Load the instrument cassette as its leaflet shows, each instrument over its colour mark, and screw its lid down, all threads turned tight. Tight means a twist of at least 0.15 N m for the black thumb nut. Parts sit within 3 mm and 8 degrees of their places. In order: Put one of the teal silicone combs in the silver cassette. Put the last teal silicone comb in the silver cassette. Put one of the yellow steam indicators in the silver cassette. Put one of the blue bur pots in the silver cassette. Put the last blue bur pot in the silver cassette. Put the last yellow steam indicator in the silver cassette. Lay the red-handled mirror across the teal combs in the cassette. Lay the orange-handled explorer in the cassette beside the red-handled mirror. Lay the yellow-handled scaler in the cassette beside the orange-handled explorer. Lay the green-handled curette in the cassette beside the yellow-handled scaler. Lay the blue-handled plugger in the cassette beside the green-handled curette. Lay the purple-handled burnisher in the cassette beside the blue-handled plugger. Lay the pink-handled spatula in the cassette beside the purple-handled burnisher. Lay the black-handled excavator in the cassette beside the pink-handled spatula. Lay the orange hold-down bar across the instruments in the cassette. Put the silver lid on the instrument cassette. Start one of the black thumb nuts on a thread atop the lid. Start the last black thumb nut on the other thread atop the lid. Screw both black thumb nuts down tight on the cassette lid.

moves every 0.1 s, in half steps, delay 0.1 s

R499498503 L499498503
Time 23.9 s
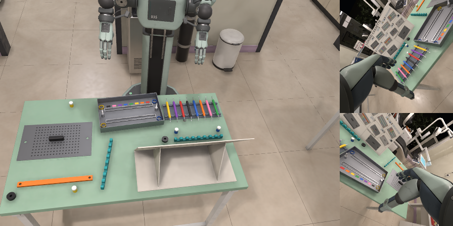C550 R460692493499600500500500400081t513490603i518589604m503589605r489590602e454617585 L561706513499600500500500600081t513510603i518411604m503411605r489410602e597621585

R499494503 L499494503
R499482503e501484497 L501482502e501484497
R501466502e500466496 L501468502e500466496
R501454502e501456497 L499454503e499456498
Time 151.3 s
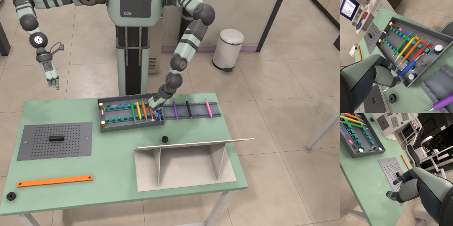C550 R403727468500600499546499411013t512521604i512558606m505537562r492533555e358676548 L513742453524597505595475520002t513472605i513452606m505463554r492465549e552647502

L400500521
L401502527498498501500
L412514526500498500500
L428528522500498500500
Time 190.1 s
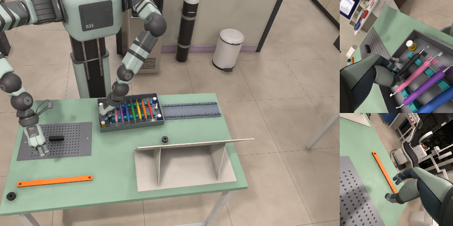C550 R410735388500600500542500409036t512516605i519566606m505563605r492533555e356644447 L464756450524597508594475524007t513473605i512445606m505463554r492465549e508654490

R541544427498534501500t500501500i500499500m500499500 L512450510500496500500t500502500i500502500m500500502r500501502
R532560445499528498500t501506499i500496499m500497499r500501498 L530434518499488503500t500501500m500501504r500501503
R519562467499518498500t501500500i500499500m500501500r500501500 L551436528497478504500m500500504r500501504
R509552486t500504500i500498500m500498500 L568448539497470504500m500500504r500501504e579462551
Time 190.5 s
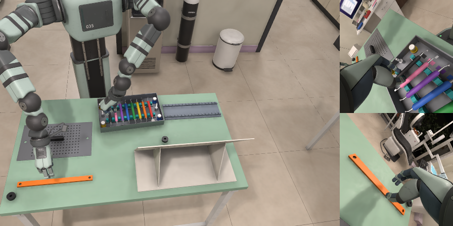C550 R419745372500600500518500402031t513518604i519562605m505561605r492534555e378651438 L467746452522597508593476527008t512475605i513446606m505463556r492466550e512646493

R502534499498502501500t500499500m500500501r500500501 L580464546498464505500m500499503r500500504
R497516504 L586476548498464505500m500500502
R499504503 L586484548497464506500m500500502
L585486546496464505500
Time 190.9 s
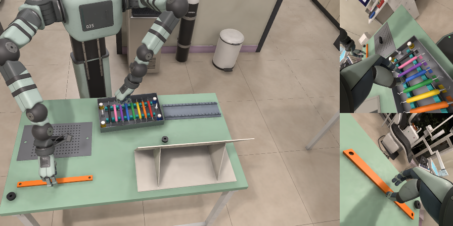C550 R420753370500600500515500401028t513519604i519560605m505560605r492534555e383658436 L483738460517598511584480550007t512475605i513447606m505463560r492466555e530639506

R499500503 L585486546497464504500m500500502
L585486546497464504500e561502586
L585486546495462503500
L585486546495464503500
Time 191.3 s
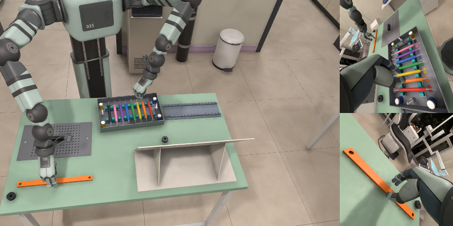C550 R420753370500600500515500401029t513519604i519560605m505560605r492534555e383658436 L503735471509599512566485574007t512475605i513447606m505463562r492466555e548638529

L583486547495464503500
L583488547495464503500
R499498503 L583486547494464501500
L586486548494464501500
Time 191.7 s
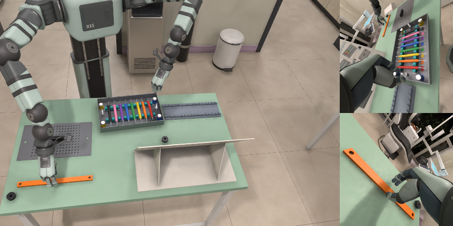C550 R420753370500600500515499401029t513519604i519560605m505560605r492534555e383658436 L519733480504599510547490588007t512475605i513447606m505463562r492466555e554639545

L586486548496464500500e512532604
L586486548496462500500
L585484546495462498500
L585484546495464498500
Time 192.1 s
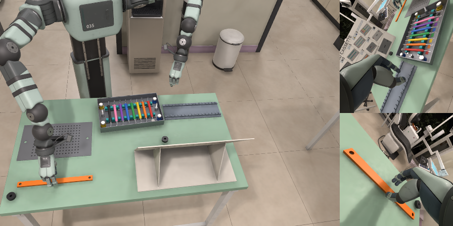C550 R420753370500600500515500401029t513519604i519560605m505560605r492534555e383658436 L537730490501600506522494597007t512475605i513447606m505463562r492466555e556645569

L582486545495466498500
L574486543495468498500
L562488537495472498500e479582551
L547490530496478497500e483550532
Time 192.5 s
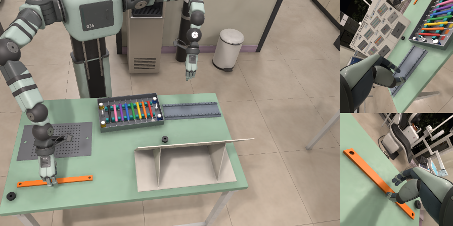C550 R420753370500600499515499401029t513519604i519560605m505560605r492534555e383658436 L554728498500600501496499600007t512475605i513447606m505463562r492466555e553663589

L531494520501486497500e492518515
L513494507
L502498504500498500500
hold
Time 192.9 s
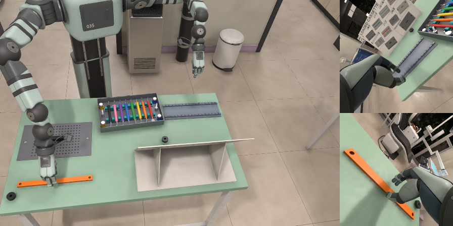C550 R420753370500600499515499401029t513519604i519560605m505560605r492534555e383658436 L561727502500600500486500599007t512475605i513447606m505463562r492466555e551671593

hold
hold
hold
hold
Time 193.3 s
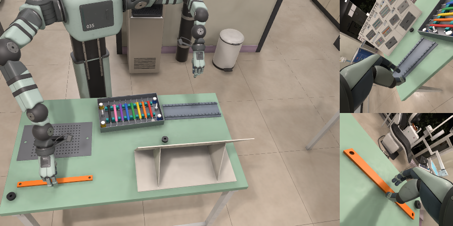C550 R420753370500600499515499401029t513519604i519560605m505560605r492534555e383658436 L561727503500600500485500599007t512475605i513447606m505463562r492466555e550671593

L496496500
R496500502
L496498500
hold
hold
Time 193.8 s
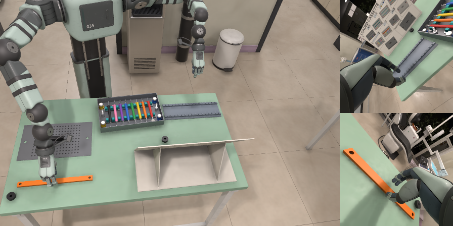C550 R420753370500600499515499401029t513519604i519560605m505560605r492534555e383658436 L560727502500600500485500599007t512475605i513447606m505463562r492466555e550671593

R498500501
R498504501 L499498503
R498508501
R498510501
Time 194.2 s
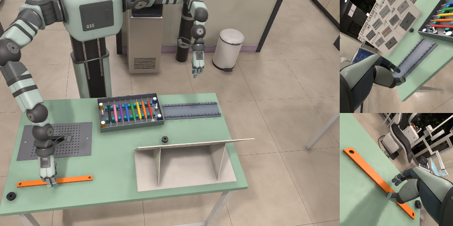C550 R420754370500600500515500401029t513519604i519560605m505560605r492534555e383659436 L560727502500600500485500599007t512475605i513447606m505463562r492466555e550671593

R496510502
R496510502
R496510502
R498510501
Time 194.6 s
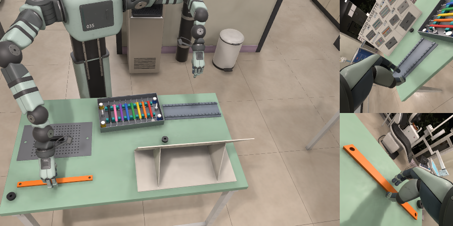C550 R420757370500600500515500401029t513519604i519560605m505560605r492534555e384661436 L560727502500600500485500599007t512475605i513447606m505463562r492466555e550671593

R498510501499500498500
R498510501
R498510501
R499506503
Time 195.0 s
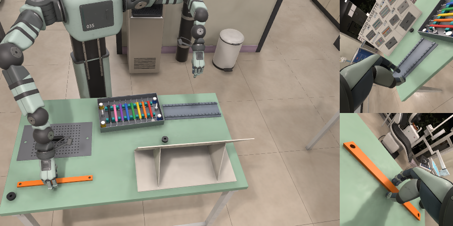C550 R420759369501600499515499401029t513519604i519560605m505560605r492534555e384662436 L560727502500600500485500599007t512475605i513447606m505463562r492466555e550671593

R498498501
R498498501
hold
hold
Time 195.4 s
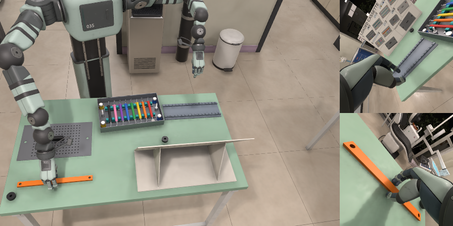C550 R420759369501600499515499401028t513519604i519560605m505560605r492534555e384663436 L561727502500600500485500599007t512475605i513447606m505463562r492466555e551671593

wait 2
Ri501499500m500499500
R499500503t500503500i500496500m500495500
Rt500504500i500495500
Ri500495500m500495500
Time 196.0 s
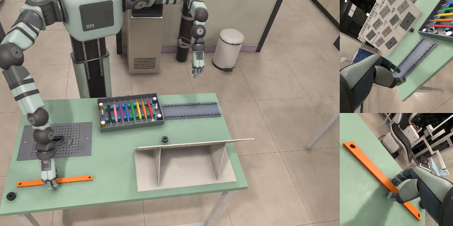C550 R420759369501600499515499401023t513521604i520557605m505557605r492534555e384663436 L560727502500600500485500599007t512475605i513447606m505463562r492466555e550671593

Rt500503500i500495500m500495500
Rt500503500i500495500m500495500
Rt500503500i500495500m500495500
Rt500502500i500499500m500499500
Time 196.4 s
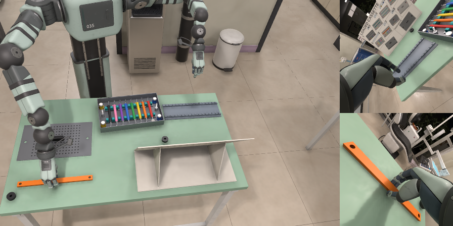C550 R420759369501600499515499401018t513522604i520553606m505553606r492534555e384663436 L560727502500600500485500599007t512475605i513447606m505463562r492466555e550671593

Rt500509498i499497498m500497498r500500499
Rt501515495i499494497m500494496r500500497
R496498502t501517494i499492497m500493496
R498482501t502517495i499492498m499492497
R498460501m499492497r500500498
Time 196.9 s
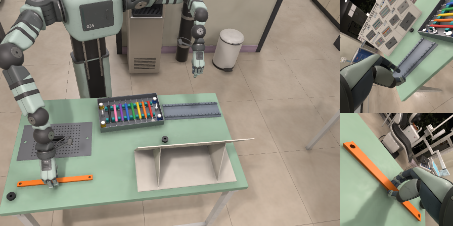C550 R420759370501600500515499401015t513524604i520552605m506552605r492534553e384662436 L560727502500600500485500599007t512475605i513447606m505463562r492466555e550671593

R506438511i499491497r500500498
R515422524r500500498
R532428549
R549446572502498499500r500500498
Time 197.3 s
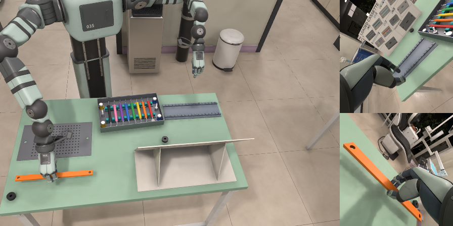C550 R421747372501600499515499401015t513524604i520552605m505552605r492534551e381653437 L560727502500600500485500599007t512475605i513447606m505463562r492466555e550671593

R559470587
R563486591500498500500
R564494593500498500500r500501498e538490498
R564496593500498500500e546494498
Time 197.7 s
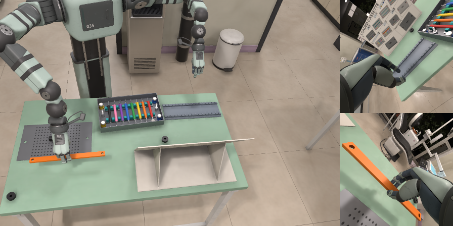C550 R433740389501600499516499401015t513524604i521551605m505552605r492534549e383645438 L560727502500600500485500599007t512475605i513447606m505463562r492466555e551671593

R564498593501498502500e561496500
R564498593501496502500
R565496595
R563496596502498499500
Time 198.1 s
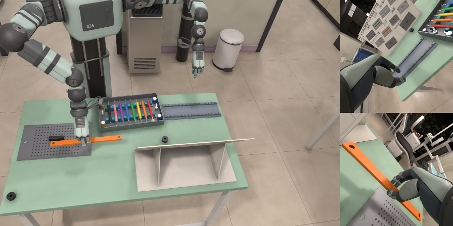C550 R447739408500600499518499402015t513524604i521551605m505552605r492535547e395644438 L561727502500600500485500599007t512475605i513447606m505463562r492466555e551671593

R562496594500498500500
R562498594500498500500
R564498593500498500500
R564496593500498500500
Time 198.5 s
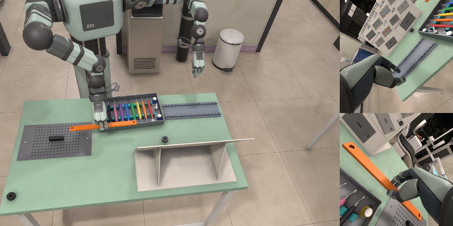C550 R462739428500600499520499402015t513524604i521551605m505552605r492535547e414643442 L561727502500600500485500599007t512475605i513447606m505463562r492466555e551671593

R562496594500498500500e598494557
R562498594500498500500e601482576
R559500587500498500500e587488576
R551504577500498500500
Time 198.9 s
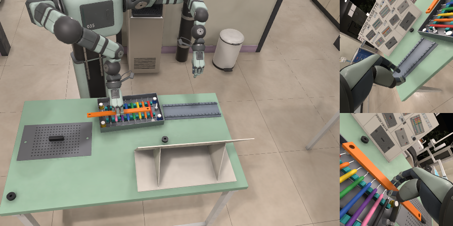C550 R476739448500600499522499402015t513524604i521551605m505552605r492535547e436642454 L561727502500600500485500599007t512475605i513447606m505463562r492466555e551671593

R537514558
R520522535
R506518515
R500510504
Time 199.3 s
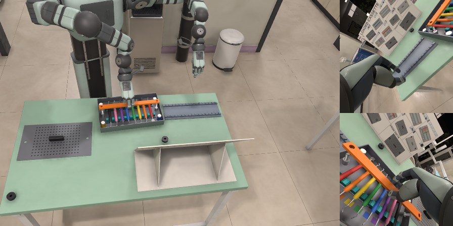C550 R485742461500600499522499403015t513524604i521551605m505552605r492535547e447644465 L561727502500600500485500599007t512475605i513447606m505463562r492466555e551671593

hold
hold
hold
R497500499
R497506499
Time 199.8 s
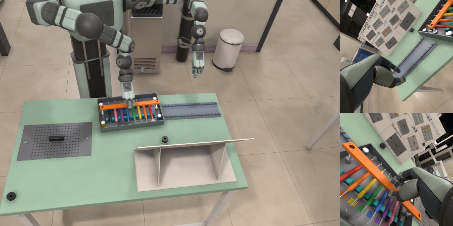C550 R485743461500600499523499403015t513524604i521551605m505552605r492535547e448646465 L561727502500600500485500599007t512475605i513447606m505463562r492466555e551671593

R496510500
R496510500
R496510500501500497500
R496510500
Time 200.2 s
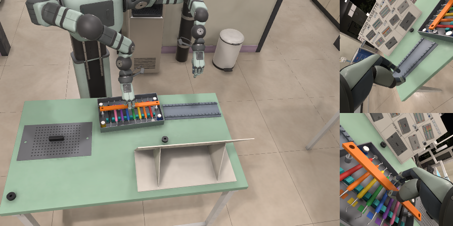C550 R485745461500600499523499403015t513524604i521551605m505552605r492535547e448647465 L561727502500600500485500599007t512475605i513447606m505463562r492466555e551671593

R496510500
R498510501
R498510501
R496510502
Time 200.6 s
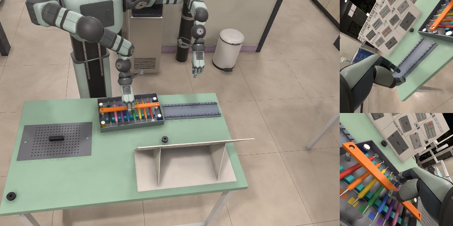C550 R485748461501600500522499403015t513524604i521551605m505552605r492535547e449649465 L561727502500600500485500599007t512475605i513447606m505463562r492466555e551671593

R496510502i498492497m500493497r499501499
R498510501
R498510501
R496510502
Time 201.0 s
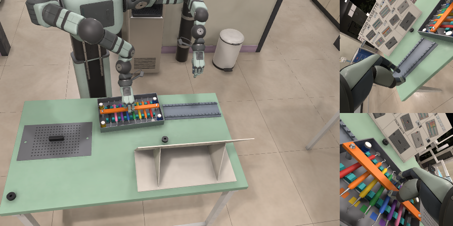C550 R485750461501600500523499403015t513524604i520551605m505552605r491536547e449651465 L561727502500600500485500599007t512475605i513447606m505463562r492466555e551671593

R496510502
R498510501
R497508499
hold
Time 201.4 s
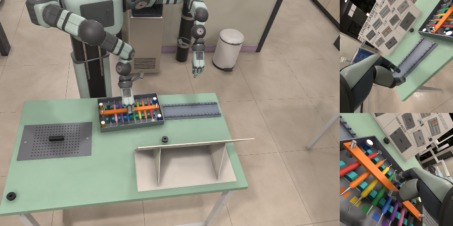C550 R485752461501600499523499403015t513524604i520551605m505552605r491536546e449653465 L561727502500600500485500599007t512475605i513447606m505463562r492466555e551671593

R498498501
hold
hold
hold
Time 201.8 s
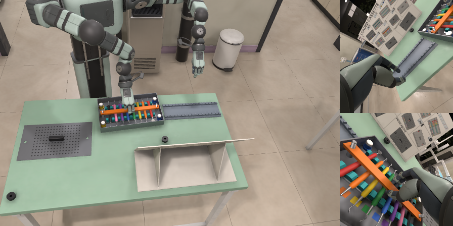C550 R485752461501600500523499403015t513524604i520551605m505552605r491536546e449653465 L561727502500600500485500599007t512475605i513447606m505463562r492466555e551671593

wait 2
R497500499t501509498i499496499m500497499
Rt500501500i500500501m500499500
Rt500499500i500501500m500501500
hold
Rt500499500i500501500m500501500
Ri500502500m500502500
Rt500496500i500505500m500505500
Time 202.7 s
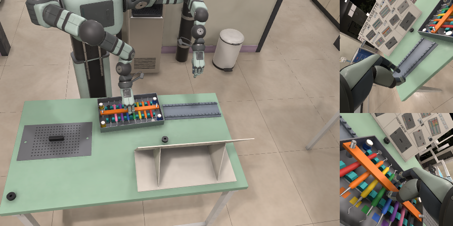C550 R485752461501600500523499403019t513521605i520553605m505553605r491536546e449653465 L561727502500600500485500599007t512475605i513447606m505463562r492466555e551671593

R496498502t500495500i500506500m500506500r500499504
Rt500497500m500505500
Ri500503500r501499504
Rt500501500r501499505
